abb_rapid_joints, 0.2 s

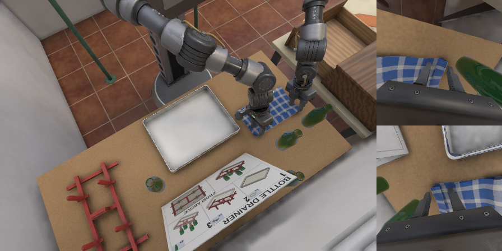R joints 89 -10 -126 47 -54 5 69, 697 -29 826, 34 -3 -94, -94 7 -34, 43. L joints 92 12 -126 62 -46 2 53, 713 182 826, 34 -3 -94, 94 -7 34, 39. Torso joints 718. Base. Camera 786 -405 1678, -31 15 -94, 57 82 -5
T_ROB_R: MoveAbsJ [89.4,-10.3,-126.2,46.7,-54.1,4.8,69.1], vmax, fine, tool0;
T_ROB_R: g_MoveTo 42.7;
T_ROB_L: MoveAbsJ [92.4,11.6,-126.3,62.3,-45.9,2.2,52.8], vmax, fine, tool0;
T_ROB_L: g_MoveTo 39.2;
Set_torso [718.1];
Set_base [0.0,0.0,0.0];

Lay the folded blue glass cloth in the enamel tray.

T_ROB_R: MoveAbsJ [91.9,-8.7,-124.3,51.7,-55.9,3.2,70.9], vmax, fine, tool0;
T_ROB_R: g_MoveTo 43.9;
T_ROB_L: MoveAbsJ [94.6,13.0,-125.3,66.2,-47.6,1.2,54.0], vmax, fine, tool0;
T_ROB_L: g_MoveTo 44.4;
